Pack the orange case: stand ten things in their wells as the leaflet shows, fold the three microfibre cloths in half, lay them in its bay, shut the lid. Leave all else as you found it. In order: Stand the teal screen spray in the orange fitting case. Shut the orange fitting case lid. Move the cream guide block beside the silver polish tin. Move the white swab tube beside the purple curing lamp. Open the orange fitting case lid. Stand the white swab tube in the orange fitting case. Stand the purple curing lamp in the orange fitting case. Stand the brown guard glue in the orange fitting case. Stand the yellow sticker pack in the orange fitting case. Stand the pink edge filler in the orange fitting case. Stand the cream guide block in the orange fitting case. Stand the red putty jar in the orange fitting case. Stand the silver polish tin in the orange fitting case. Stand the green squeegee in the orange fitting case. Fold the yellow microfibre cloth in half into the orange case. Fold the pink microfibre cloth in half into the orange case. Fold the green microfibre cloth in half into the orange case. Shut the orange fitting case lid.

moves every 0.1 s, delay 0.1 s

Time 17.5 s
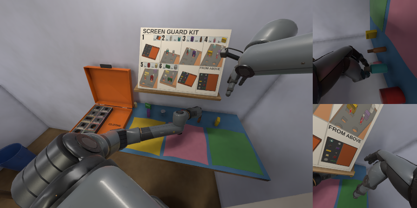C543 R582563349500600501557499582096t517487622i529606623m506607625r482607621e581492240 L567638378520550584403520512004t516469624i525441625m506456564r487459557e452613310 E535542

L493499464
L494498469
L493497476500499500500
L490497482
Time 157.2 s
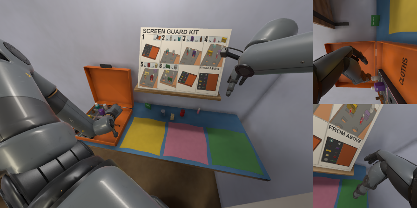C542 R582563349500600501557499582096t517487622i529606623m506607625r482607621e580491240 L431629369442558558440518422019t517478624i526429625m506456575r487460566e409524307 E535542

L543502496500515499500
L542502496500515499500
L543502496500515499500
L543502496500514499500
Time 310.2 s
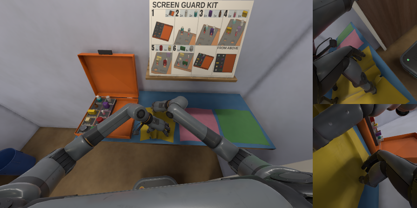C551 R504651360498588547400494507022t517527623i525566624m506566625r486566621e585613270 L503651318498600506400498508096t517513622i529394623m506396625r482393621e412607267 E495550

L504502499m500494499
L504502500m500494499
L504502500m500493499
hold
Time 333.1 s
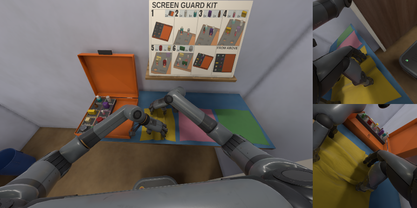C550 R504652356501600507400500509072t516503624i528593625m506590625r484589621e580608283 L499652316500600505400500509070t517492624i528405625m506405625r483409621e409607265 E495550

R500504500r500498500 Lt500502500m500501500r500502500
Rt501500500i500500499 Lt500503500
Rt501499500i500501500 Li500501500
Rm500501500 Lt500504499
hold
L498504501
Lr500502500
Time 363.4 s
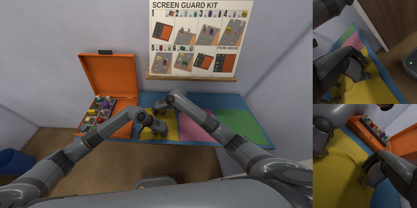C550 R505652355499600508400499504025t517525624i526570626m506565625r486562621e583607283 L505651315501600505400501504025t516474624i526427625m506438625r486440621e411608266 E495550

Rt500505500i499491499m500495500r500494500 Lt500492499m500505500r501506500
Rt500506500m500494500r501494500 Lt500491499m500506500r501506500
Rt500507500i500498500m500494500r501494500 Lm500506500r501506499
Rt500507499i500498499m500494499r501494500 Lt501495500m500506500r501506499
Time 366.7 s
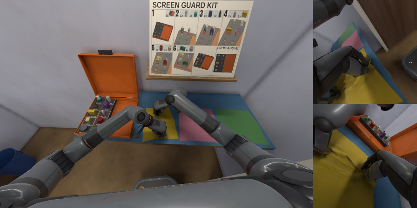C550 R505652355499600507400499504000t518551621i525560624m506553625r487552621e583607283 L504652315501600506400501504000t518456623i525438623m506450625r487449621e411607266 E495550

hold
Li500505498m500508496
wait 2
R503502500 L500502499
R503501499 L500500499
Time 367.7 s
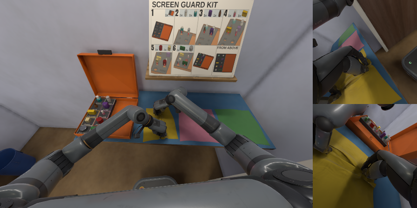C551 R505650354500600507400500504000t518553620i525561624m506551624r487552621e583607282 L504650314501600505400500504000t518452623i525437623m506451625r487449621e410607265 E495550

R499494497 L500493498
R500495498 L500495498
R500496499 L500496499
R500497499t502510495 L500497499
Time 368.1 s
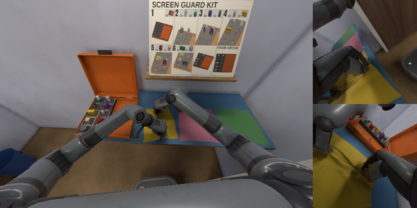C551 R505647353500600507400500504000t518553620i525561624m506551624r487552621e584607282 L504647313501600505400501504000t518452623i525437623m506451625r487449621e409607265 E495550

hold
hold
Rt500503498i500495499m500498499
Rt499495501i500499500m500501500 L500500500
Rt499493501i500501500
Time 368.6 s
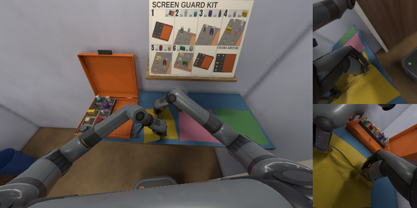C551 R505647352500600507400500504000t518552620i525561624m506551624r487552621e584607282 L504646313501600505400500504000t518452623i525437623m506451625r487449621e409606265 E495550

R500498497504500500500i500501500 L499498497
R500496493507500500500m500501501 L499496494
R500493490510500499500t499495501 L499493492
R500490490512500499500e508506483 L498490492
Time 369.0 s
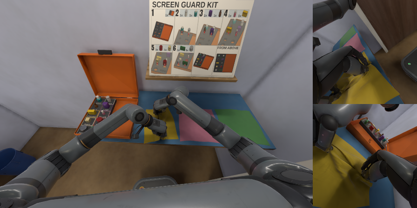C551 R505645350501599516400500504000t518549620i525562624m506551624r487552621e587608278 L504645311501600505400500504000t518452623i525437623m506451625r487449621e408606265 E495550

R498487491511500500500t498490503i500500501r500499500 L498488493
R498486493509500500500t498492503i500497501 L498486494
R498486495508500499500i500496500m500501501 L498485496
R498486496506500499500t499498501i499494500 L498486497
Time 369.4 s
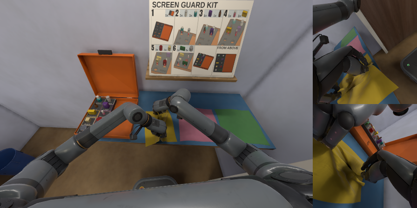C551 R504639348501595531400500504000t517541623i525560625m506552625r487551621e590609273 L503639308501600505400500504000t518452623i525437623m506451625r487449621e406605265 E495550

R497486497505500500500i499493499 L498485497
R497486497504500500500t500501500 L497485497
R496485497503500500500t500501499i500497499m500499499 L496485498
R496485498503500500500t501509497i500495498m500496498 L496485498
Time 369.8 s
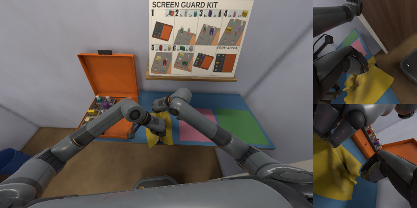C551 R503633346501593537400500504000t517541623i524554624m506552625r487551621e590609273 L502632307501600505400501504000t518452623i525437623m506451625r487449621e405603266 E495550

R496485498503500500500t502517493i499491496m500494496 L496486499
R496486499503500499500t502516494m500495497 L496486499
R495486500t501506498i500497499m500498499 L496486499e499498501
R494486500501500500500t501498500i500501500m500499500 L495486500
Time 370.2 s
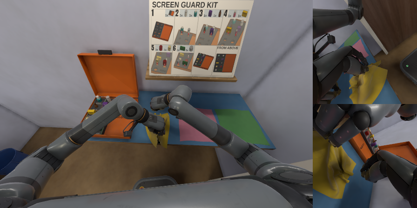C551 R501626346502591541400500504000t516544622i524553624m506551624r487551621e589608275 L500626307501600505400500504000t518452623i525437623m506451625r487449621e403602266 E495550

R494487500t500498500m500499500 L494486501
R494487500t500499500m500499500 L493486501
R493486500i500499500 L493487500
R493487500501500500500 L493487500
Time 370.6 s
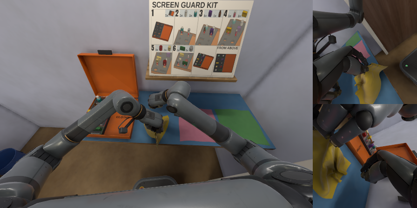C551 R499621346502591541400500504000t517541622i524554624m506551625r487551621e588608277 L497621307501600505400500504000t518452623i525437623m506451625r487449621e402600267 E495550

R493489500t500501500 L493488500
R494490500 L494490500
R495493500 L496493500
R497495500 L497495500
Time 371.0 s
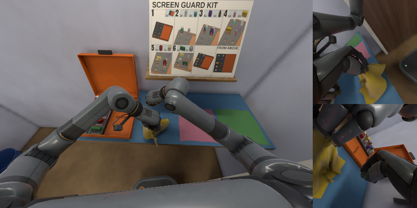C551 R496616346502591542400500504000t517541623i524554624m506551625r487551621e586606281 L494616307501600505400500504000t518452623i525437623m506451625r487449621e400598268 E495550

hold
R499499500 L499499500
L500500500
hold
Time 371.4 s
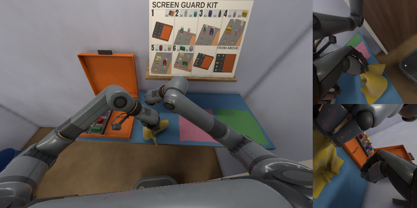C551 R495615346502591542400500504000t517541623i524554624m506551625r487551621e585606282 L494615307501600505400500504000t518452623i525437623m506451625r487449621e400598267 E495550

hold
hold
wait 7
R500501500e499500496 Le500499497
Re499497494 L500501500e500496495
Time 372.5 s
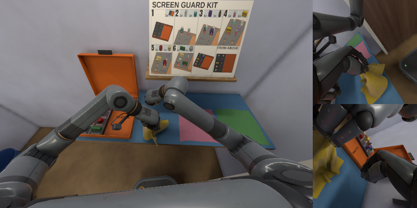C551 R495615346502591542400500504000t517541623i524554624m506551625r487551621e585606281 L494615307501600505400500504000t518452623i525437623m506451625r487449621e400598267 E495550

Re501493494 Le499492494
Re502490493 Le499490493
Re502488492 Le499488492
Re501486492 Le499487492
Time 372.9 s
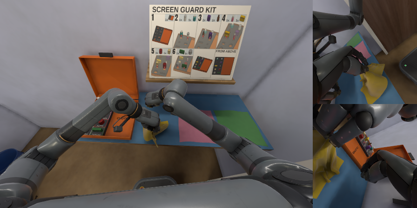C551 R495621346502591542400500504000t517541623i524554624m506551625r487551621e585607279 L494621307501600505400500504000t518452623i525437623m506451625r487449621e400599265 E495550

Re501485491 Le499486492
Re501485491 Le500485492
Re501484492 Le500485492
Re501484492 Le500485492
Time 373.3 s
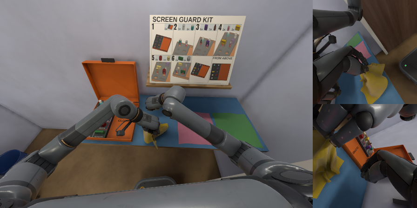C551 R495629346502591542400500504000t517541623i524554624m506551625r487551621e585610276 L494628307501600505400500504000t518452623i525437623m506451625r487449621e400601262 E495550

Re500485493 Le500486493
Re500487494 Le501488494
R500499500e500489495 Le501489495
Re500491496 Le500491496
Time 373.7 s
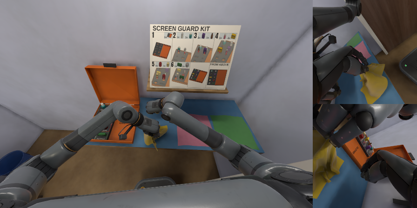C551 R495637346502591542400500504000t517541623i524554624m506551625r487551621e585611273 L494637307501600505400501504000t518452623i525437623m506451625r487449621e401603259 E495550

L499499500
R500499500e500496498 Le500496498
R500499500e500497499
hold
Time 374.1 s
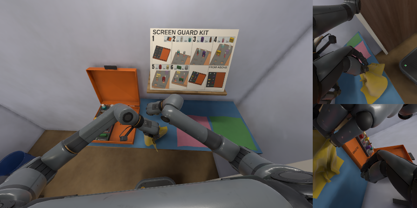C551 R495640346502591542400500504000t517541623i524554624m506551625r487551621e585612272 L494640307501600505400501504000t518452623i525437623m506451625r487449621e401604258 E495550

hold
hold
hold
hold
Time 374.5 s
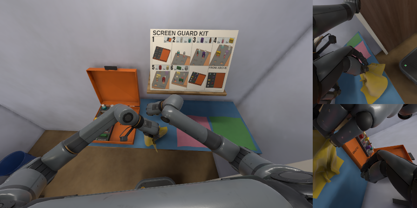C551 R495641346502591542400500504000t517541623i524554624m506551625r487551621e585612272 L494640307501600505400501504000t518452623i525437623m506451625r487449621e401604258 E495550

hold
R505499499498502501500
R511498497496504501500t499495500i500504500m500505500r499506500
R517497496494506501500t499485501i501514501m500515501r499514501
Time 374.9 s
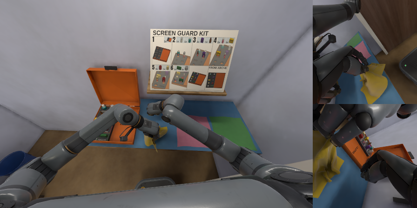C551 R498640346502592539400499507000t517541622i524555624m506551625r487552621e587612271 L494640307501600505400501504000t518452623i525437623m506451625r487449621e401604258 E495550

R521497496492508502500t499478501i502518500m500520500r498518500
R524498495491509502500t500481501i502516500m500514500r498518500
R525497494490510502500t501489500i501510500m500512499r499512499
R524497494489510503500
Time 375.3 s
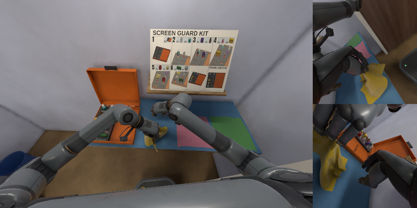C551 R506639343503596529402498518033t516521624i526572625m506569625r485571621e590612268 L494640307501600505400501504000t518452623i525437623m506451625r487449621e401604258 E495550

R523498494489510503500
R520499494490510502500 L500499500500499500500
R518499493490510502500 L500499501500498499500
R515499493490510503500 L499498501500496498500
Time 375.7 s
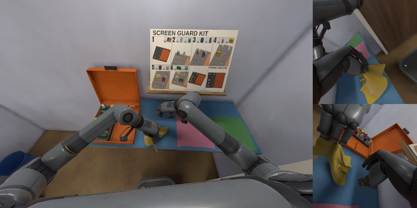C551 R517638340502599510407498536039t517519623i526575625m506575624r485575621e594611262 L494640307501600505400501503000t518452623i525437623m506451625r487449621e400604257 E495550

R512500494490510504500 L498498501499495498500
R510501493491510506500 L498498501499495498500
R510501492492510507500 L498497501499495498500
R510502492492510507500 L498497501499494498500
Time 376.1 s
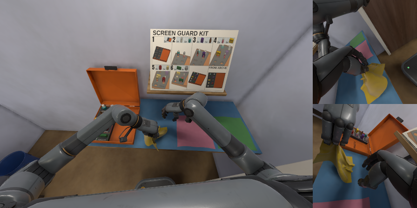C551 R521639336494600496413497550040t517519623i526575625m506575624r485575621e596612256 L493639308504600504400504495000t518452623i525437623m506451625r487449621e400605255 E495550

R510502492493510507500 L499497501499494497500
R510503491493510508500 L499497501499494497500
R509504491492510508500 L498497501499494498500
R508505491492510507500 L498497502500494498500
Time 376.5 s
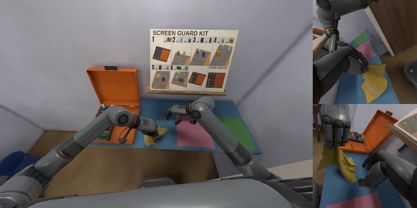C551 R525640332481597487423494563040t517519623i526575625m506575624r485575621e596613248 L493638308507600503401508485000t518452623i525437623m506451625r487449621e399605252 E495550

R507505490492510507500 L498498502500494498500
R507505490492510508500e495505479 L498498501499494497500
R507505490493510508500 L498497501499494497500
R506506490493510507500 L498497501499494498500
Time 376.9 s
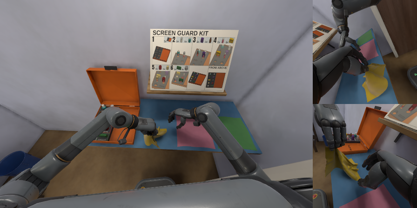C551 R528642328467592480434493575040t517519623i526575625m506575624r485575621e594615239 L492636309511599503404512476000t518452623i525437623m506451625r487449621e398606249 E495550

R506506490492510507500 L498497501499494498500
R505506490492510508500 L498497501499494498500
R504506489492510508500 L498497502499494497500
R503506489492510507500 L498497501499494497500
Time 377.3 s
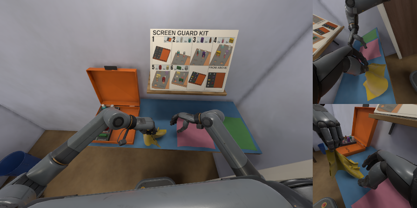C551 R529644323454585475447496585040t517519623i526575625m506575624r485575621e592615230 L491635310514599502407514467000t518452623i525437623m506451625r487449621e397606246 E495550

R502506489493510507500 L498497501499494498500
R501506489495510508500 L499498501500495498500
R500506489496510510500 L499498501500496498500
R499506490497510510500 L499499500500497499500
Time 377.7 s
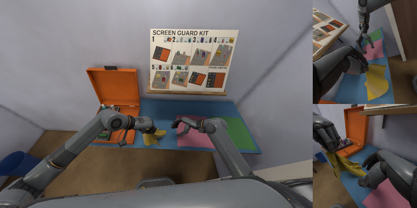C551 R530646319442577476459498591040t517519623i526575625m506575624r485575621e589615223 L491634310517598503410517461000t518452623i525436623m506451625r487449621e397606244 E495550

R497506489498511510500
R495506489499511510500 L500499500500499500500
R494507489499510510500
R492507489498510510500
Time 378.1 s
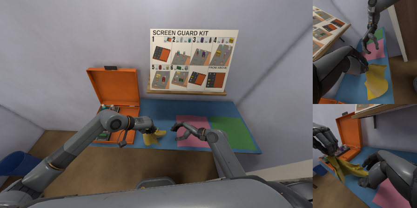C551 R527649314426565485477496597040t517519623i526575625m506575624r485575621e581614209 L491634310518598503411517458000t518452623i525436623m506452625r487449621e397606243 E495550

R490507488498511510500
R489507488498511510500
R488507489499510510500
R486507489499510510500e484492482
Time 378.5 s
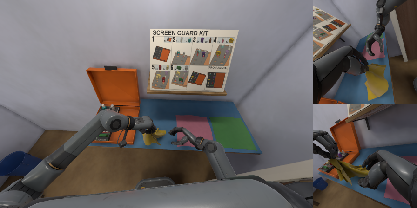C551 R522652309415552496494496600040t517519623i526575625m506575624r485575621e572611199 L491634310518598503411517458000t518452623i525436623m506452625r487449621e397606243 E495550

R486507489498510510500e492490484
R487507490499509509500e501491488
R489506492499508507500e506493492
R492504494499505506500
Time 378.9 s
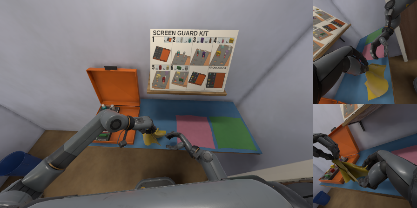C551 R517654305409542507507498600040t517519623i526575625m506575624r485575621e570608194 L491634310518598503411517458000t518452623i525436623m506452625r487449621e397606243 E495550

R494502496499503504500
hold
R499500499
R500500500500500500500
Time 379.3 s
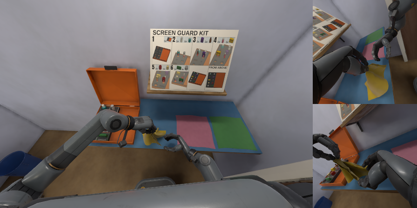C551 R515655304408538510511500599040t517519623i526575625m506575624r485575621e570607192 L491634310518598503411517458000t518452623i525436623m506452625r487449621e397606243 E495550

hold
R500500500t500503500i500496500m500498500r500497500
R496500500500501500500i500498500m500499500r500496500
R492501499t501510499i500494499m500498500
R487501499501502501500t500501500i500499500m500501500e499500500
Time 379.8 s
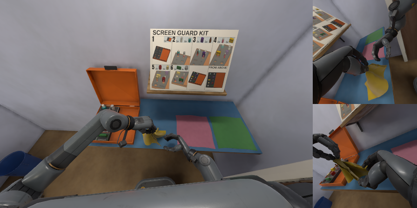C551 R513655304408537511512500599035t517521623i526573625m506574624r485572621e569607192 L491634310518598503411517458000t518452623i525436623m506452625r487449621e397606243 E495550

R483501500501503502500t500506499i500495499m500498500e501500501
R481501500500504502500t499497500i500501500e495501500
R481502499500504501500t500503500i500498500m500499500e493501499
R483502499500503501500t500497501i500502501m500499501e495501500
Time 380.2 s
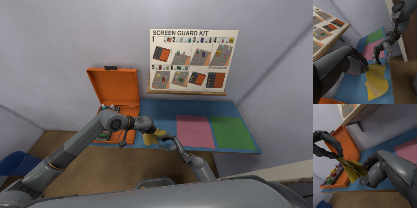C551 R507655304408535515516500599028t517525623i526569624m506572624r485571621e568607192 L491634310518598503411517458000t518452623i525436623m506452625r487449621e397606243 E495550

R487501499500502501500i500501500m500499500e497501501
R491500500m500499500e498501501
R494500500500501500500e500501501
R497500500e501500501
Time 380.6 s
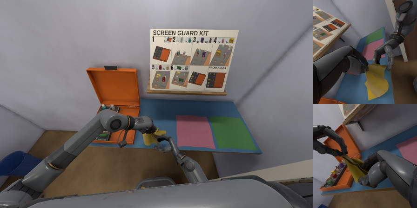C551 R501656304408534518519500598031t517523624i526571624m506571625r485571621e567608192 L491634310518598503411517458000t518452623i525436623m506452625r487449621e397606243 E495550

L500500500
hold
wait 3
Rt500504500i500497500m500496500r500496500
Rt500506500i500496500m500495500r500495500
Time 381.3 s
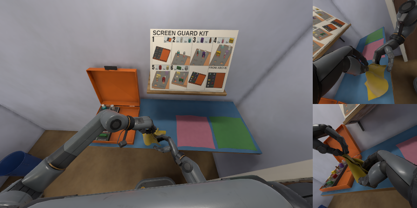C551 R500656304408534518520500598031t517523624i526571624m506571625r485571621e567608192 L491634310518598503411517458000t518452623i525436623m506452625r487449621e397606243 E495550

Rm500495500
Rt500505500i500496500m500495500r500495500
Rt500504500i500496500m500495500r500495500
Rt500504500i500496500m500495500r500495500
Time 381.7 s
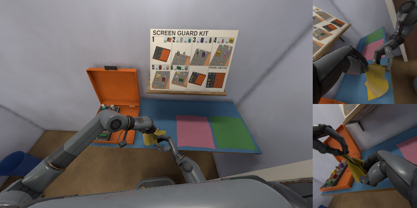C551 R500656304408534518520500598019t517529624i525566624m506565625r486565621e567608192 L491634310518598503411517458000t518452623i525436623m506452625r487449621e397606243 E495550

Rt500505500i500496500m500495500r500495500
Rt500505500i500496500m500495500r500495500
Rt500505500i500496500m500495500r500495500
Rt500505500i500496500m500495500r500495500
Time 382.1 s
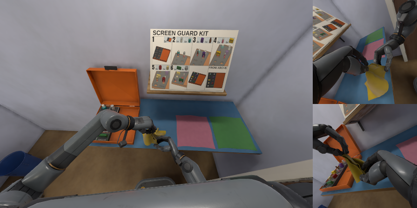C551 R500656304408534518520500598008t517535624i525561624m506559625r486559621e567608192 L491634310518598503411517458000t518452623i525436623m506452625r487449621e397606243 E495550

Rt500505500i500496500m500495500r500495500
Rt500505500i500496500m500495500r500495500
Rt500505500i500495500m500495500r500495500
Rt500506500i500495500m500494500r500495500
